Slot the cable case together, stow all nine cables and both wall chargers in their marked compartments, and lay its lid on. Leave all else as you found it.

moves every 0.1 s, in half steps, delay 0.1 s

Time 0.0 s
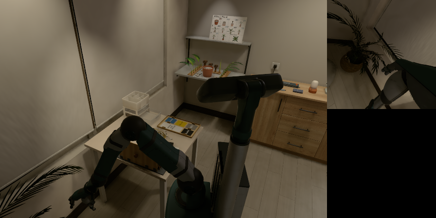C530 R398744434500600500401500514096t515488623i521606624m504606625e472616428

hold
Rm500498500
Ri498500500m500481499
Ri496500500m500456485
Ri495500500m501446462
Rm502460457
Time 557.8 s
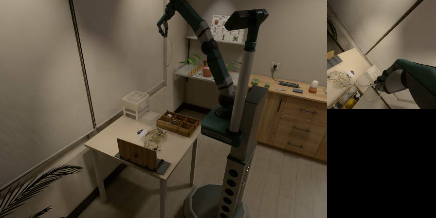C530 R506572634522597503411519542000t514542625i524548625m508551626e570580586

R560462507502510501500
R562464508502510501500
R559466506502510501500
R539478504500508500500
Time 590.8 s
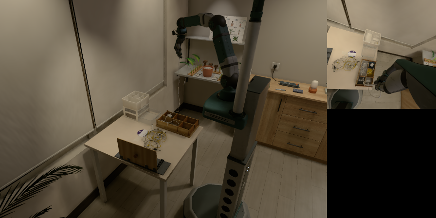C530 R534619665525582449463557573000t514543625i523548625m508551626e580549596

hold
hold
hold
hold
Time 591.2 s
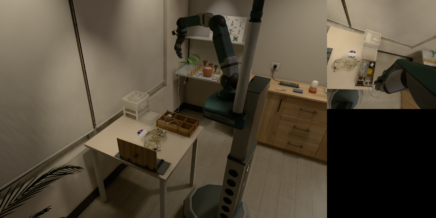C530 R534619665525582449463557573000t514543625i523548625m508551626e580549596

hold
hold
hold
R494524483500522500500
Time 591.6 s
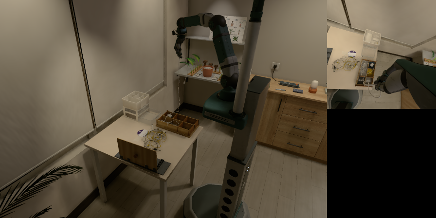C530 R534619665525582449463557573000t514543625i523548625m508551626e580549596

R486548464499542502500
R482560455499550502500
R482560455499552502500
R482562455499552502500
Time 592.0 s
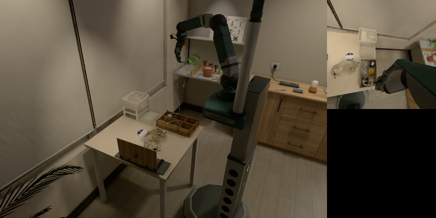C530 R531627659512582444481558579000t514543625i523548625m508551626e581548593

R481562457499552502500
R480564463499556502500
R476566474499562502500
R472568488499568502500
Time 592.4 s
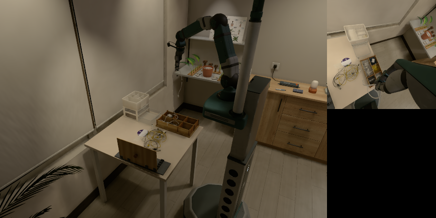C530 R525642649486581443515558580000t514543625i523548625m508551626e580547590

R468568500499572502500
R466568506499574502500
R467568509499574502500
R470568512499576502500
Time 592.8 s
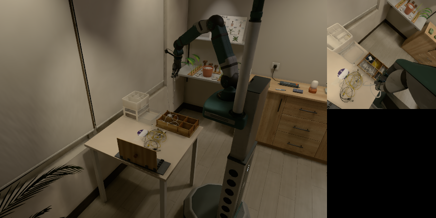C530 R519654649462580454547560565000t514543625i523548625m508551626e576549593

R472566516499576502500
R482566519499574502500
R491568523499574502500
R503566527499572502500
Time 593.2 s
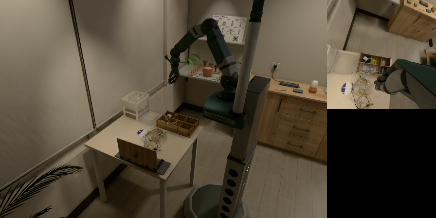C530 R512668653443579479573561531000t514543625i523548625m508551626e569555599

R510564531499570502500
R512562535501568503500
R512562535501566503500
R511562532499566502500
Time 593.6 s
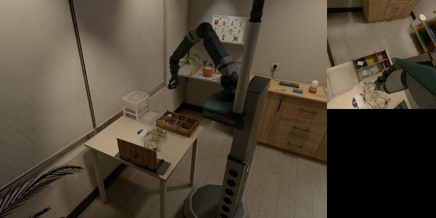C530 R513682661439579509578562492000t514543625i523548625m508551626e564562606

R511558529499562502500
R507536520499540502500
R503514506500516500500
hold
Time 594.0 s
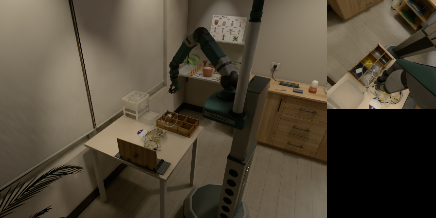C530 R515693667446578532568562462000t514543625i523548625m508551626e560569612

R500498500
hold
hold
hold
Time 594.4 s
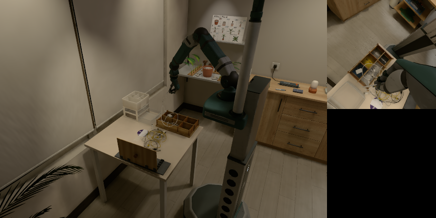C530 R515693668447578533568562461000t514543625i523548625m508551626e560569612

hold
hold
hold
hold
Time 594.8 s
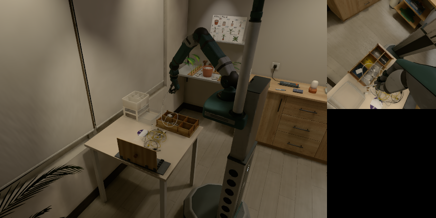C530 R515693668447578532568562461000t514543625i523548625m508551626e560569612

hold
hold
hold
hold
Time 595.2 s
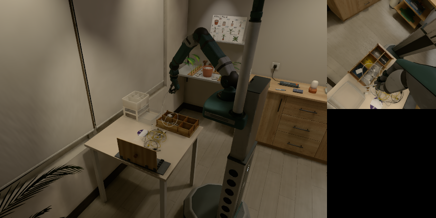C530 R515693668447578532568562461000t514543625i523548625m508551626e560569612

hold
hold
hold
hold
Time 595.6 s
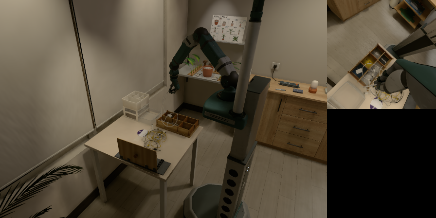C530 R515693668447578532568562461000t514543625i523548625m508551626e560569612

hold
hold
hold
hold
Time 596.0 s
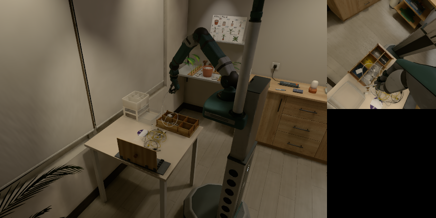C530 R515693668447578532568562461000t514543625i523548625m508551626e560569612

R504510500500512500500
R506518501500522500500
R506516501500518500500
hold
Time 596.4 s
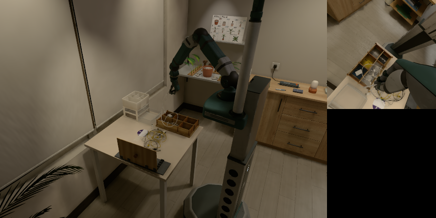C530 R516695668450578538563563454000t514543625i523548625m508551626e559571613

hold
hold
hold
hold
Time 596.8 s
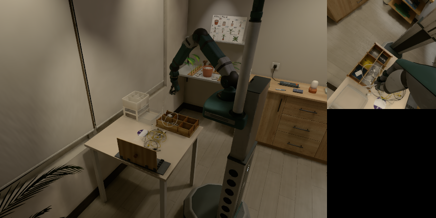C530 R517695668450578538563563454000t514543625i523548625m508551626e559571613

R500508500e500508500
R500522500e500522500
R500538500e500538500
R500548500e499546502
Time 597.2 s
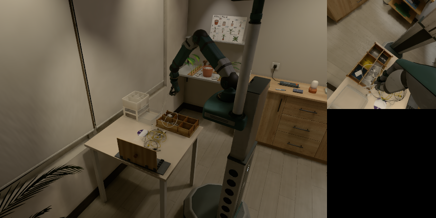C530 R517699668450578538563562454000t514543625i523548625m508551626e559573613

R500554500e496550502
R500550500e499548502
R500546500e500546500
R500544500e500544500
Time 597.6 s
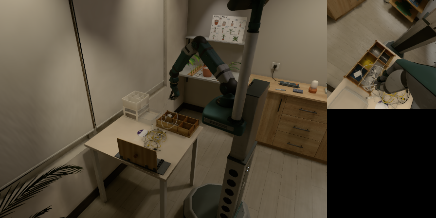C530 R516709668450578538563562454000t514543625i523548625m508551626e559582614

R500542500e500542500
R500542500e500542500
R500542500e500542500
R500540500e500542500
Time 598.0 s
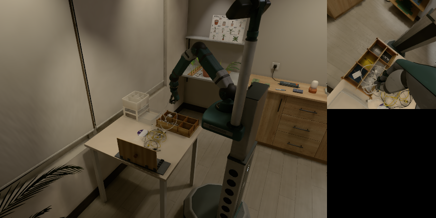C530 R516719668450578538563562454000t514543625i523548625m508551626e559594614

R500540500e500542500
R500536500e502538497
R501524498e503530495
R500510500
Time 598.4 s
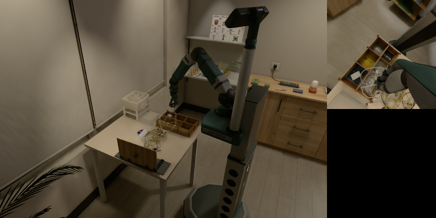C530 R516726668450578538563562454000t514543625i523548625m508551626e559601613

hold
R500500500
hold
hold
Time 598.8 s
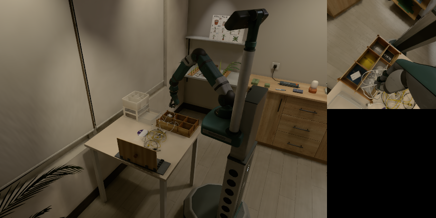C530 R516726668450578538563562454000t514543625i523548625m508551626e559602613

hold
hold
hold
hold
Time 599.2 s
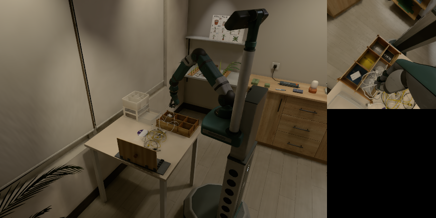C530 R516726668450578538563563454000t514543625i523548625m508551626e559602613

R509522508489502491500
R517544515478506482500
R521558519473508479500
R520558517473508479500
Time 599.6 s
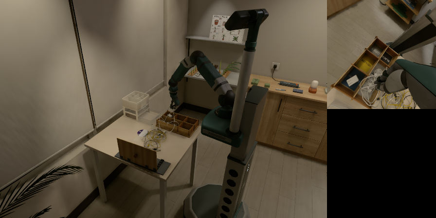C530 R520734670459587529567550445000t514543625i523548625m508551626e557610619

R519556504473506479500
R515556490473502479500
R509552477473498479500
R505548468474496480500
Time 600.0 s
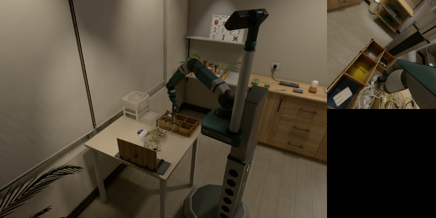C530 R523746668474596512572527436000t514543625i523548625m508551626e553626626

R504544465478494482500
R503546467479494485500
R501548475484496488500
R498550483489498491500
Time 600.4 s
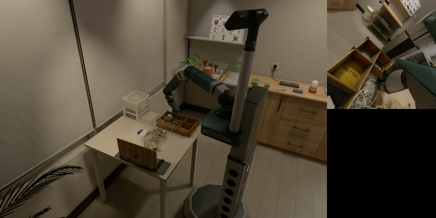C530 R524754662484599497576511436000t514543625i523548625m508551626e550637627

R499548490494498494500
R499548495495498497500
R498548496497498498500
R497548498497498498500
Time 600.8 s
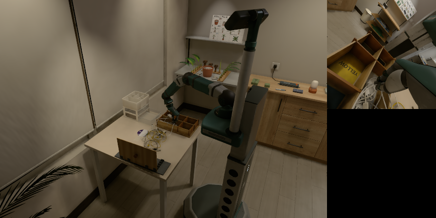C530 R524765659488599492577504436000t514543625i523548625m508551626e547652628

R498548496497500498500
R499544497497500498500
R499528497498500499500
hold
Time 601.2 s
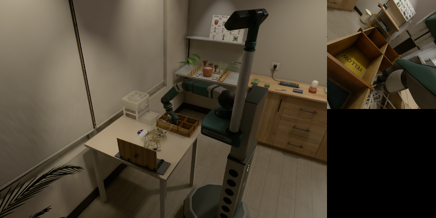C530 R524773659490599489577501437000t513543625i523548625m508551626e547662627

R500504500
hold
hold
hold
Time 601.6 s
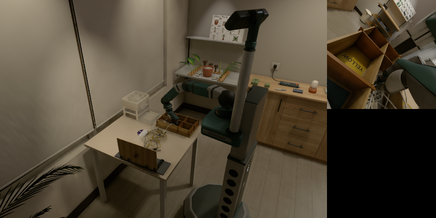C530 R524773659490599490577502437000t513543625i523548625m508551626e547662627

hold
hold
hold
hold
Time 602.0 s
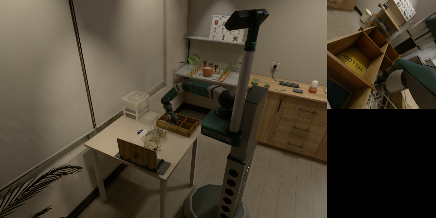C530 R524773659489599490577502437000t513543625i523548625m508551626e547662627

hold
hold
hold
hold
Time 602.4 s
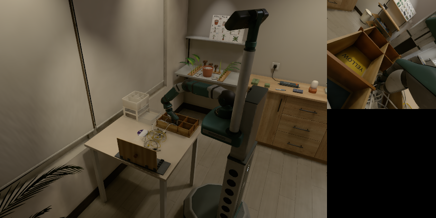C530 R524773659489599490577502437000t513543625i523548625m508551626e547662627

hold
hold
hold
hold
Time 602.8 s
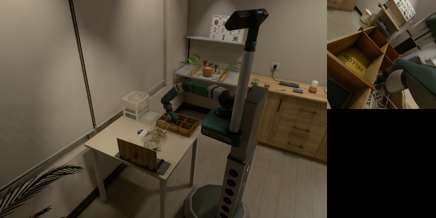C530 R524773659489599490577502437000t513543625i523548625m508551626e547662627

hold
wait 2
R497504501
R495504504t503512496i499497499m499496497
R493504505t502497499i501509501m499506499
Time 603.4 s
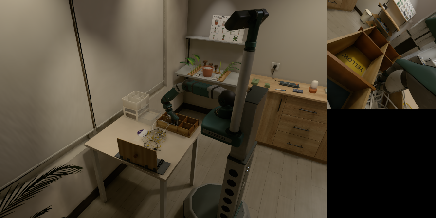C530 R524773659490599490577501437000t514543625i523548625m508551626e547663627

R493504505t502483500i501518501m500515500
R493504505i502522500m499519501
R495504504t501480500i500520498m499515500
R494500506500500500500t500485499i499517497m499509499
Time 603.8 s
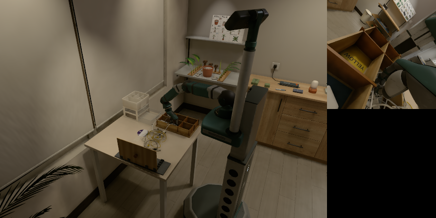C530 R522773660490599490577501437016t515532624i524560626m507564626e547665627

R494494506t500488499i499511498m499505499
R495492504t500492499i500503500m500501500
R495488504t500500501i500503501
R493480505t500511500i500498502m500497500
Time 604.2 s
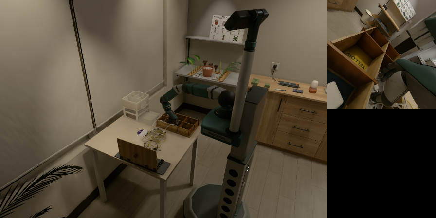C530 R521773661490599490577501437043t515518623i523577623m506573625e547666627

R492474507500498500500t501518498i500495500m500494498
R492466507t501518497i500493500m500494498
R492458507t501512498i500494500m500495499
R495444504t499489502i500499501m500504502
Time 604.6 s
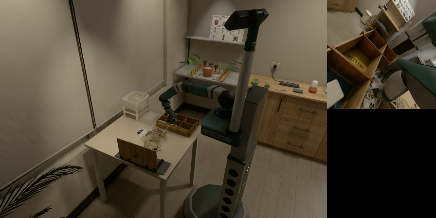C530 R519766662490599490578501437019t516535622i523571624m506567623e547661627

R498438503
R500456500
R500484500
hold
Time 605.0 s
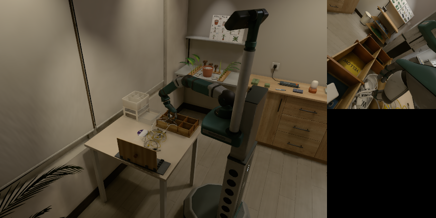C530 R519757663490599490578502437033t515524624i524571625m506571625e547653627

hold
hold
hold
hold
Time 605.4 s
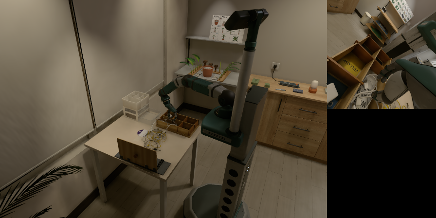C530 R519757663490599490578501437034t515522624i524571625m506572625e547653627

R500460500
R502422501499498502500
R507408504495482516500
R514422508491464532500
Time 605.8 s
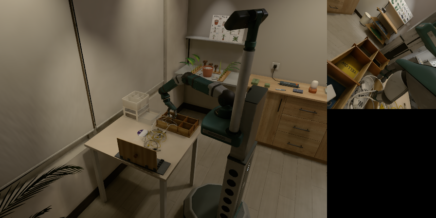C530 R519747663488599489579502439034t515522624i524571625m506572625e548641627

R519448516489444547500
R524472519488426556500
R524488519492416558500
R521494519496412555500
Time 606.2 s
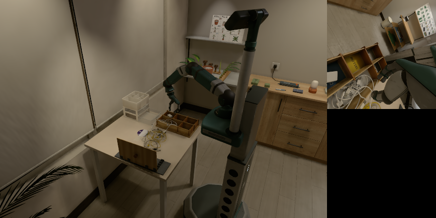C530 R522737665464589471593529476034t515522624i524571625m506572625e556625627

R517496519500408551500
R515496518503404546500
R515494518508402542500
R513494517511402537500
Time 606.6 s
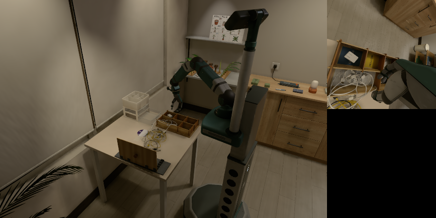C530 R526736668463575445573560533034t515522624i524571625m506572625e562618628

R512494516514402531500
R511492513515400525500
R511492513517398522500
R510492510520398517500
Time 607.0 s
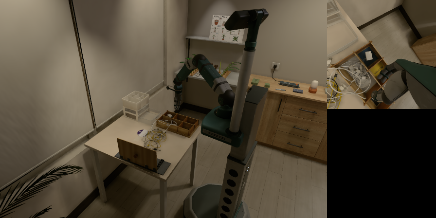C530 R529734671491576435519565574034t515522624i524571625m506572625e565614627

R509492508522398513500
R509492505523406509500
R507494504516440505500
R503498502506476501500
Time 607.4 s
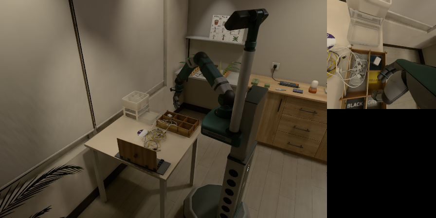C530 R532733673521584450466554577034t515522624i524571625m506572625e565610625

hold
R500500500500500500500
hold
hold
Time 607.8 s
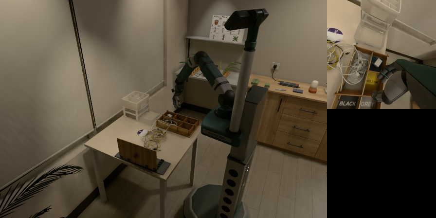C530 R533733674526586456457551574034t515522624i524571625m506572625e566609624

hold
hold
hold
hold
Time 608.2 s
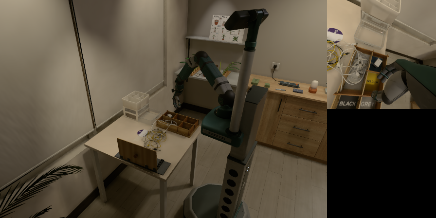C530 R533733674526586455457551574034t515522624i524571625m506572625e566609624

R464514479508480502500t500504500i500495500m500495500
R430528457517458507500
R410536443521448508500t500504500i500495500m500495500
R412534444523448509500t500504500i500497500m500497500
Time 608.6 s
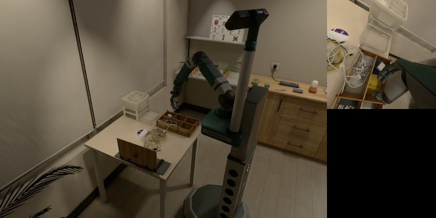C530 R524737669530589467443545569027t515525624i524567625m506567625e559610620

R414534445523450509500t500499500i500499500m500499500
R415534443523450509500t500503499i500497499m500497499
R411536442523450509500t500502500i500499500m500499500
R412536440523452509500t500504499i500498499m500498499
